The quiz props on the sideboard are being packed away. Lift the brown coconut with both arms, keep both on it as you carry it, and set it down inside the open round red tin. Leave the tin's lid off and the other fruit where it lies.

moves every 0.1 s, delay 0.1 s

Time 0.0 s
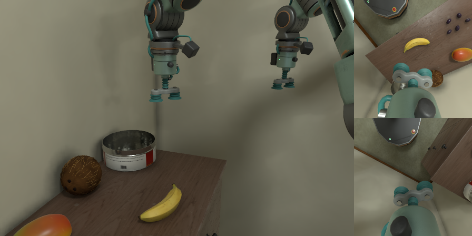C520 R579549457500600500410500457040e649474454 L494545412500600500410500457040e562460396

hold
R500502500 L500502500
R500506500e500507500 L500506500e500507500
R500513500e500514499 L500513500e500514499
R500519500e500519500 L500519500e501520500
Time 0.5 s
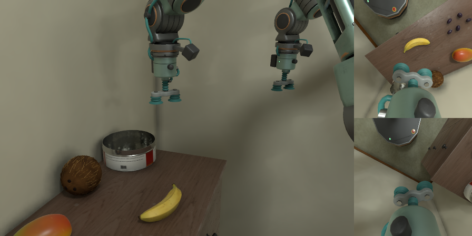C520 R579551457500600500410500457040e649475454 L494548412500600500410500457040e562461396

R500524500e500522501 L500524500e500522502
R500527500e500523502 L500526500e499523502
R501524500e500522501 L501524500e499522501
R501520500e500521501 L501520500e500520500
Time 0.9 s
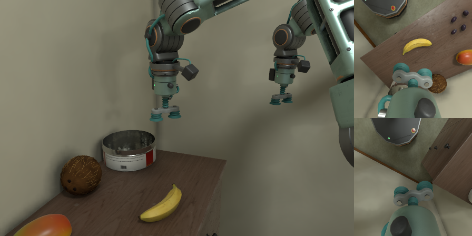C520 R579562457500600500410500456040e648485454 L494558412500600500410500457040e562471397

R500520500e500521500 L500519500e500520500
R500520500e500520500 L500520500e500520500
R500520500e500520500 L500521500e500520500
R500520500e500520500 L500520500e500520500
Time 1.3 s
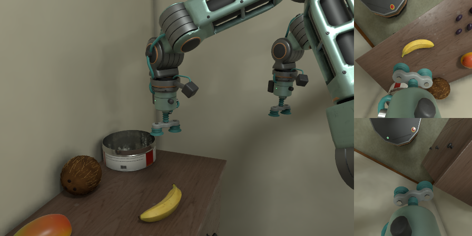C520 R579571457500600500410500457040e648494454 L494567412500600500410500457040e562479397

R500519500e500520500 L500518500e501520499
R500520500e500521500 L500520500e500521500
R500521500e500520500 L501521500e500521500
R500520500e500520500 L500520500e500520500
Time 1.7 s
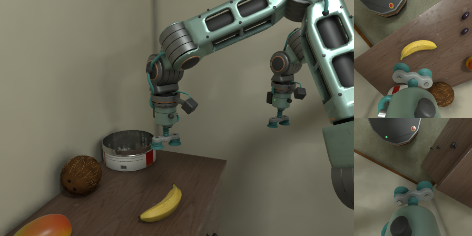C520 R579580457500600500410500457040e648503454 L494576412500600500410500457040e561488397

R501517500e501519499 L500517500e501519499
R501512500e502516497 L500512499e502517497
R500506499e501509497 L501506500e502510497
hold
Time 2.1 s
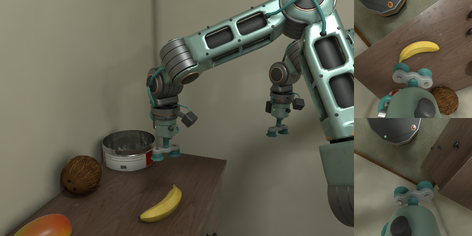C520 R579586457500600500410500457040e649511454 L494583412500600500410500457040e562497396

R500500500 L500500500
hold
hold
L497501507501496499500
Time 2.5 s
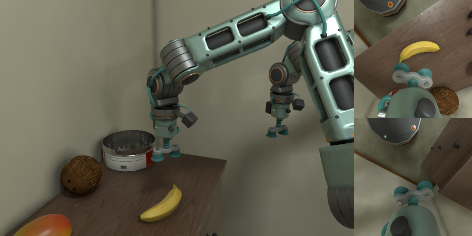C520 R579586457500600500410500456040e649511453 L494583412500600500410500457040e562497396

L494501517501491499500
L488502533502484498500
L483503546504478496500
L481504553504476496500
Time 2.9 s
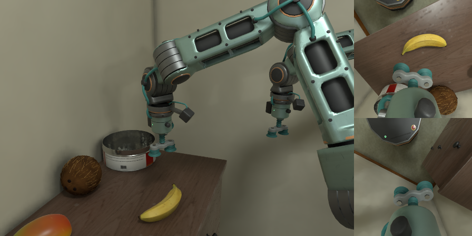C520 R579586457500600500410500457040e649511453 L490583423502600503419503441040e557499395

L480504553504475496500
L481504553505475497500
L481504553505475497500
L481505553505475496500
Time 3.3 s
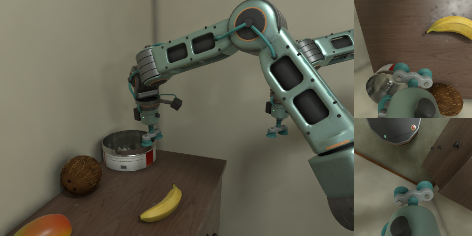C520 R579586457500600500410500456040e649511454 L482585446506599510446511417040e540506394

L480506553505475496500
L481507549505475497500
L484506544505475497500
L487505537505477497500
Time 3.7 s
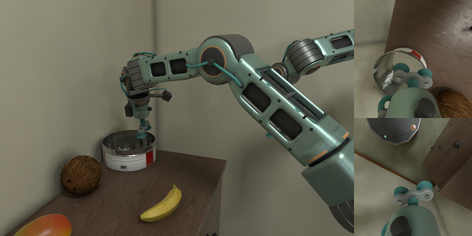C520 R579586457500600500410500457040e649511454 L474588467507598518481519404040e526521399

L489505529504479497500
L493504519503485498500
L496502512502491499500
L498500505501496500500
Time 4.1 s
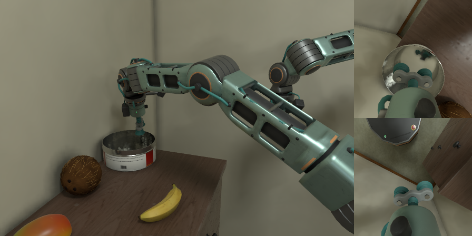C520 R579586457500600500410500456040e649511453 L470589478506597524508523403040e521533404

L500501501
hold
hold
L502509502
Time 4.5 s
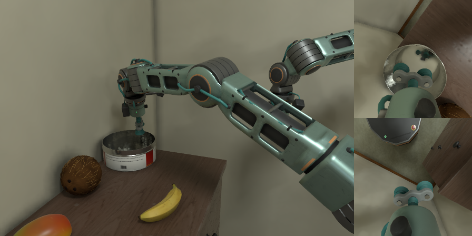C520 R579586457500600500410500457040e649512454 L469589479505597524510524403040e521534405

L503519503
L504528502
L505532501
L509527500
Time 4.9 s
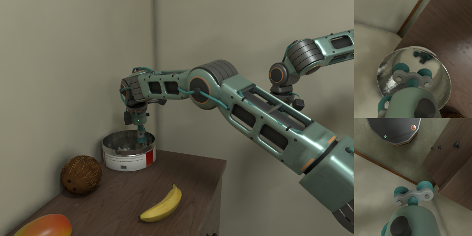C520 R579586457500600500410500457040e649512453 L471599480505597524510524403040e521536406

L512518501
L514508501
L516503501
L521500502
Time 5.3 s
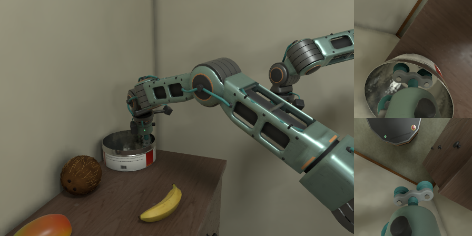C520 R579586457500600500410500457040e649512453 L476606480505597524510524403040e522535407

L527499503
L530499503
L531499503
L530499502e519484503
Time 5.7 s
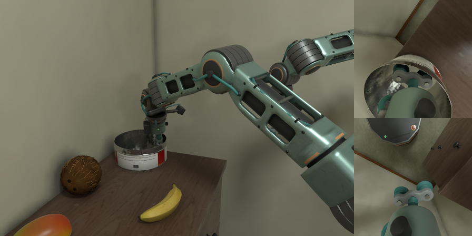C520 R579586457500600500410500456040e649512453 L488606482505597525510524403040e528528407

L530499503
L530500503500500500500
L530500503
L527499502
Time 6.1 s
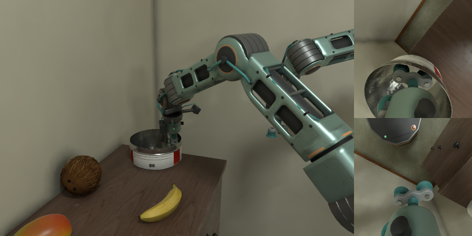C520 R579586457500600500410500457040e649512453 L501606483505597525510524403040e536521409

L523499502
L516500501
L509499501
L502493500
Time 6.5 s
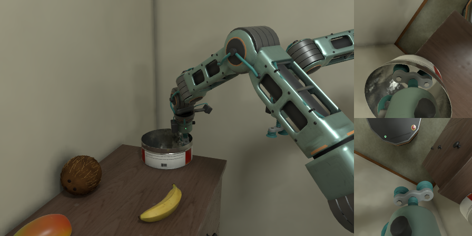C520 R579586457500600500410500456040e649512453 L509606484504597525510524403040e541517409

L497485500
L495474500
L496466499
L496468496
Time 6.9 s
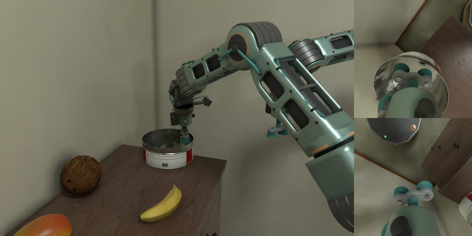C520 R579586457500600500410500456040e649512454 L508597484505597525510524403040e542515407

L495475495
L496487496
L498496499
hold
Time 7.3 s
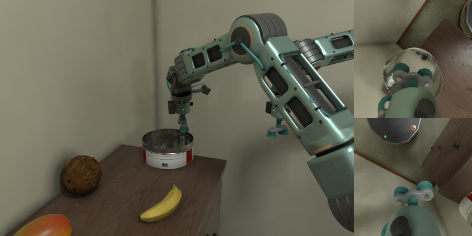C520 R579586457500600500410500457040e649512454 L506589482505597525510524403040e542511403

hold
R498499499498503501500 L494499494500498500500
R495499499494507503500 L486498487500495500500
R491499498489513507500 L474495476500491501500
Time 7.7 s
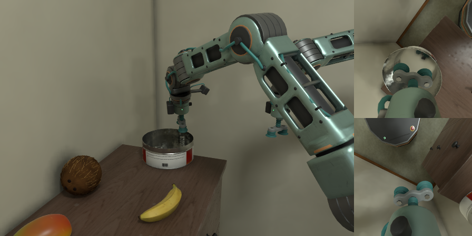C520 R578586457499600498409498459040e649512454 L505588480504597525512524404040e542511402

R487498498485519509500 L463493467500488501500
R482497497483522510500 L459493462500487501500
R477497496482522511500 L458494460500487501500
R471497495482522511500 L458495460499486501500
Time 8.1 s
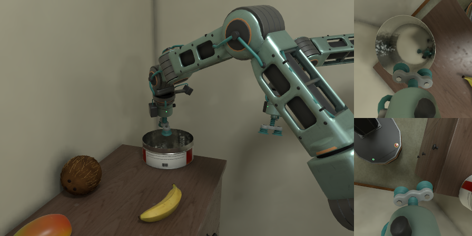C520 R571585456482596478403479489040e653519465 L489586466498597525528525407040e537508394

R467498494483522511500 L459495461499486502500
R463499494483522511500 L459496460499486502500
R461500493482522511500 L459497459499486501500e490500486
R460501493482522511500 L459498460500486501500
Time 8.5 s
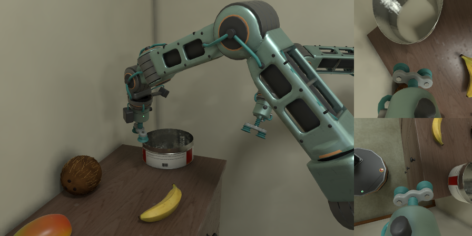C520 R557585453458584464410467528040e653533475 L471584448491597524547525415040e532506385

R461501493483521511500 L459499461500486502500
R461502492483521511500 L459500460499487502500
R460503493483522511500e488542506 L458502460499486501500
R460504493483523511500 L458505462499486501500
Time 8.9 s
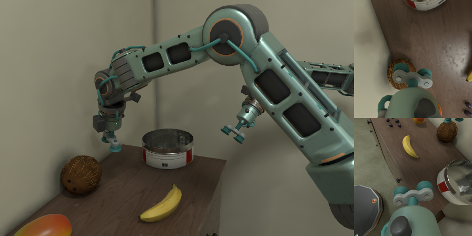C520 R539586450435566462430467563040e649548479 L453583431485597521563526426040e526508379

R461506493483523511500 L458508464500487502500
R461506492483522512500 L460511467500487502500
R462506492483522512500 L463513472499488502500
R468505494485520510500 L470515481499491501500
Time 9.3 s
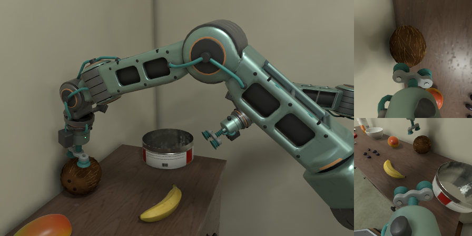C520 R522588447415545473460479589040e642566479 L435587415480596517576527441040e517515374

R475505495487517509500 L478516489500492501500
R483503496491512507500 L486513495500494501500
R490501497495508504500 L492508498500497501500
R496500498498504502500 L497503500
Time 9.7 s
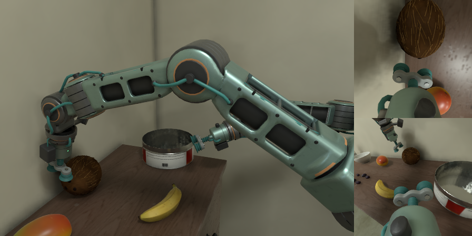C520 R512590446406532486482492598040e636577474 L426593411478596515581527448040e511523374

hold
hold
hold
L498508501
L496517503
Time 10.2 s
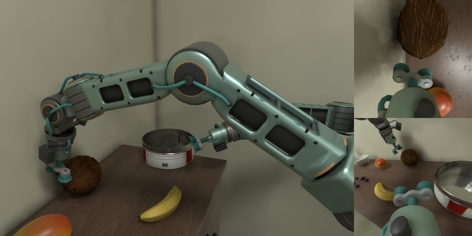C520 R512590445406531487484493599040e635578474 L425594411477596515581527449040e510524374

L495523504
L495525504
L497520505
L500514506
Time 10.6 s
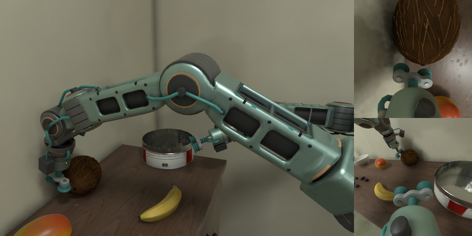C520 R512590445406531487484493598040e635578474 L423603413477596515581527449040e507530376

L502507508499503501500
L503502510498507501500
L504500512498510501500
L505500513497513501500
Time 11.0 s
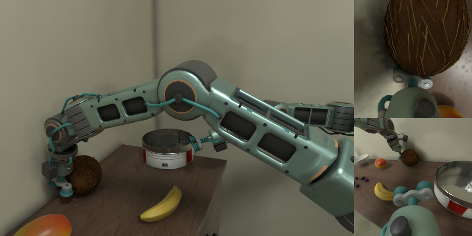C520 R512590445406531487484493598040e635578474 L423607416477596514579527444040e506532378

L507500514497515502500
L508500515497516502500
L510499515496517502500
R500500500 L511499515496518502500
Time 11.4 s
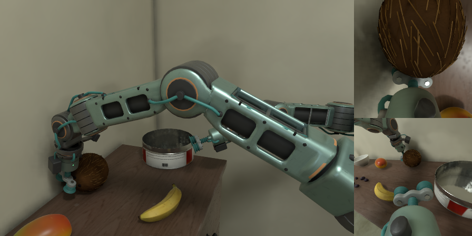C520 R512590445406531487484493598040e635578474 L426607422478596515564526428040e507533382

L513500514496518499500
L514500513496517496500
L514500513495516495500
L515500513494516495500
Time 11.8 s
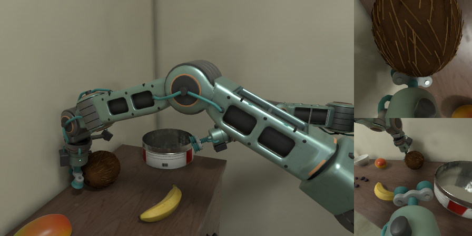C520 R512590445406531487484493598040e635578474 L431607428483598514543520412040e509533386

L518500510495513493500
L520501508496510490500
L521501507497507489500
L523502507497506488500
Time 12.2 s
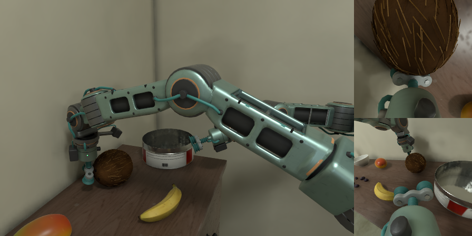C520 R512590445406531487484493598040e635578474 L439607433496600509526509404040e509536389

L524502506498505488500
L524502504499503488500
L523501503499501489500
L521501504499501490500
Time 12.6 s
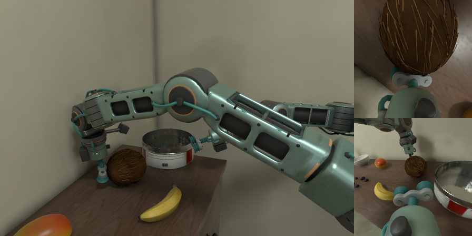C520 R512590445406531487484493598040e635578474 L448608435514599505520502402040e508538389

L518501504500501492500
L515501503501501494500
L511500502501500496500
L507500501501500497500
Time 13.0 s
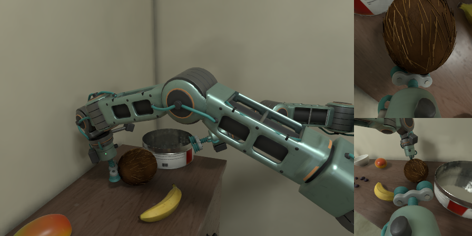C520 R511590445406531487484493598040e635578474 L456609437526596505519500402040e508537388

hold
hold
L501500500
hold
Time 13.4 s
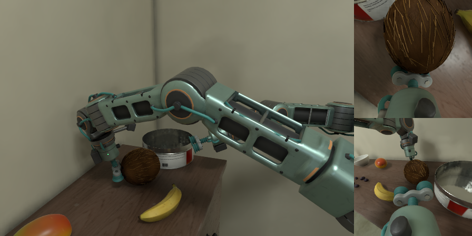C520 R511590445406531487484493598040e635578474 L458609437529595506519500402040e507537387

hold
R500500500 L503500502500503499500
R500501500499501500500 L506500504500507499500
R499503500 L509500505500509499500
R498505499 L512500505500510498500
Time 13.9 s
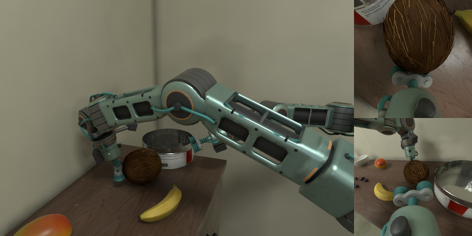C520 R511591445406531488485494599040e635579474 L459609438530595504512500401040e507538388

R497506499499501500500 L515500504500509498500
R496507500499502500500 L517500504500507498500
R496507500 L518499503500505498500
R497507499499501500500 L518500501500503498500
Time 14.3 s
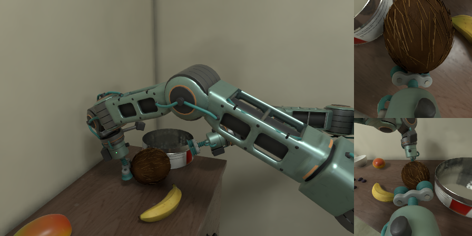C520 R510594445406531489487495599040e634580472 L466609440534594500500500400040e509536390

R497507499499502500500 L517500500
R496507499499502500500 L515500500500501499500
R497506499 L512500500
R498504500499501500500 L507500500500500499500
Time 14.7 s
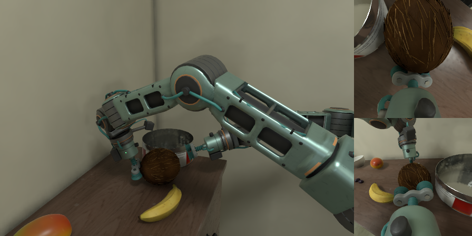C520 R508597444405531491489496599040e632582471 L473610440535594499498500400040e512532390

R499502500 L499500499
R499501500 L493500499
L494500499
hold
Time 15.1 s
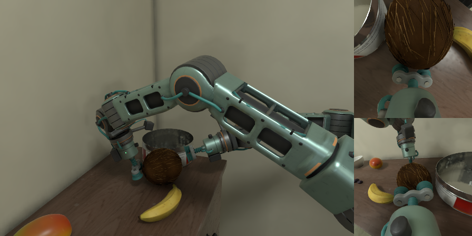C520 R507598444405531491490497599040e632583470 L472610440536593499498500400040e512532390

hold
hold
hold
R499501501501498499500 L500501500501494500500
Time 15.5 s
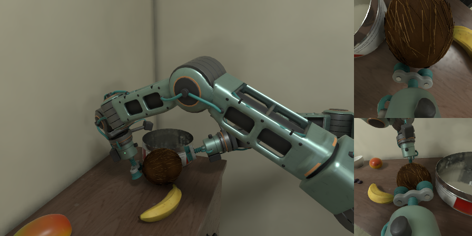C520 R507598444405531491490497599040e632583470 L472610440536593499498500400040e511532390

R497503501502495497500 L499503499503489500500
R494504500502494497500 L499504498504487501500
R492506500501495497500 L500504497503487501500
R492506500500497498500 L502502499502492500500
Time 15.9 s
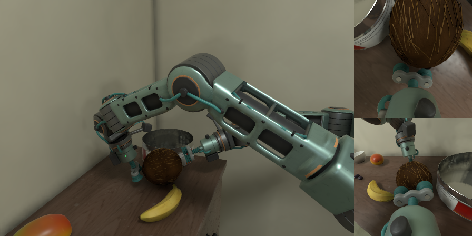C520 R505599445407535486483495598040e630581469 L471611439535593509514504401040e511531386

R492505499 L505500501501497500500
R490505499 L507500501
R490505499 L507500501
R491504498 L507499501e505497504
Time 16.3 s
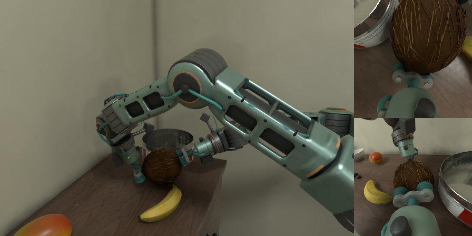C520 R501602445408536484481495598040e627581465 L473612439534593512519505402040e511528384

R493504498 L508498502
R493503498 L509498502
R491504496 L510496503
R490503495 L509494504
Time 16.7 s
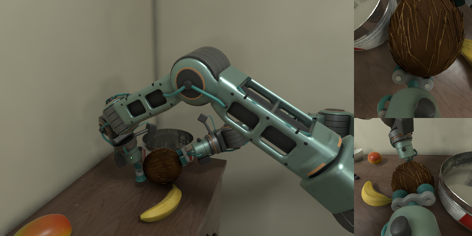C520 R500602445408536484481495598040e625581463 L475611439534593512519505402040e512527385

R490501494 L508492504
R490492494 L509484504
R492481493 L511475505
R494476494 L513470505
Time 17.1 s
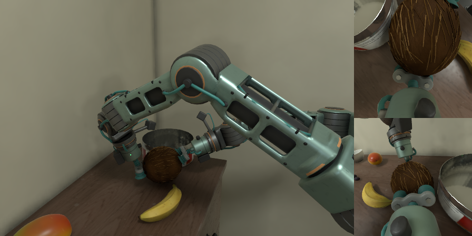C520 R499599445408536484481495598040e625580463 L475608439534593512520505402040e513526384

R494479494 L512472505
R492489493 L510482505
R491498493
hold
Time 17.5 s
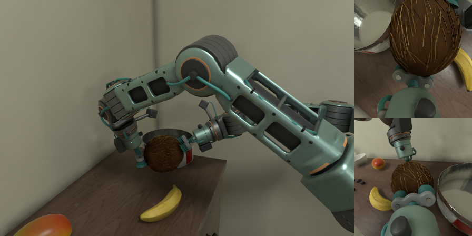C520 R500592445408536484482495598040e625575464 L476600439534593512520506402040e515522382

hold
R492497494 L510491505
R492491497501500501500 L509485507500501500500
R493483503 L509477514501501500500
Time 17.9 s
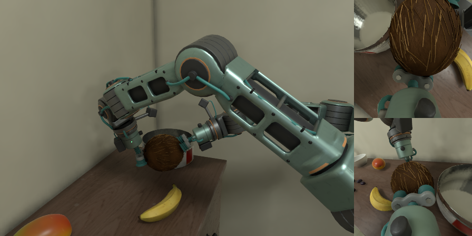C520 R500590446408536484481495598040e625574464 L476599439535593512519505402040e515522382

R493478510501500501500 L510472522501501501500
R495477521502500502500 L511471532501502501500
R496480530502501502500 L512474540502502501500
R495487536501501502500 L512481546502501501500
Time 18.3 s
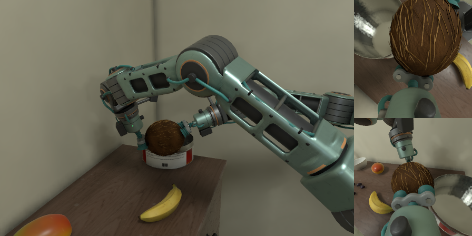C520 R501580454407535486482492598040e626568465 L476589449534593513518507402040e515522384

R495493538501500502500 L512487548502501501500
R496500539502500502500 L513494548502502501500
R496505537502501503500 L513499547502502501500
R496508531 L512501541502502501500
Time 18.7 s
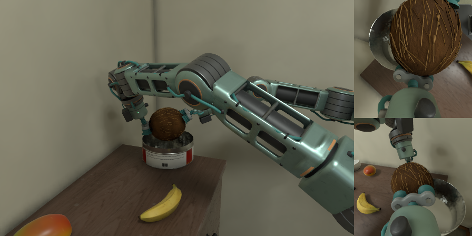C520 R503577473406533488483490598040e628565467 L478586468534593515517509402040e515532395

R495509523501501502500 L511502533502502501500
R494507512 L510501522
R493506504 L510499514
L509497509
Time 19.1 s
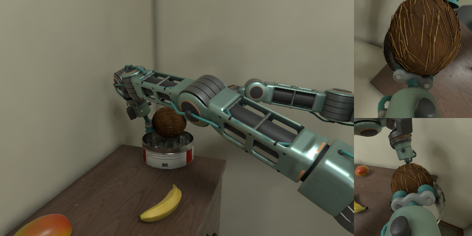C520 R504580484406531489485488598040e628566467 L479589479534593516517511402040e516545406

L509496506501502500500
R492502493
L508495504
hold
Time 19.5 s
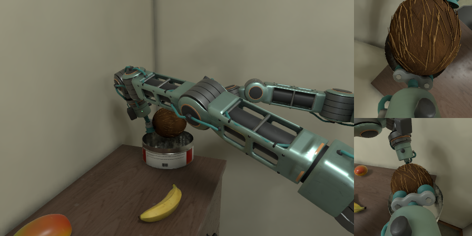C520 R504580485406531490485488598040e627566466 L479590480534592517517511402040e516548407

hold
R493510493 L509503504
R494519494 L509512504
R493529494 L509521504
R492535494 L508527504
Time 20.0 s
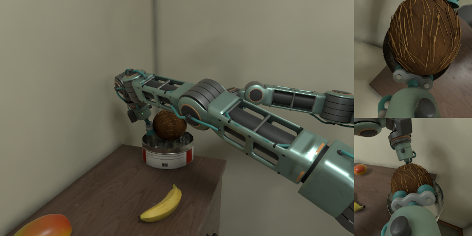C520 R504583485406531490485488598040e628568467 L479593480534592517517511402040e516548407

R492535493 L508527504
R491530493 L507523503
R491521493 L507515503
R491514492 L508508503
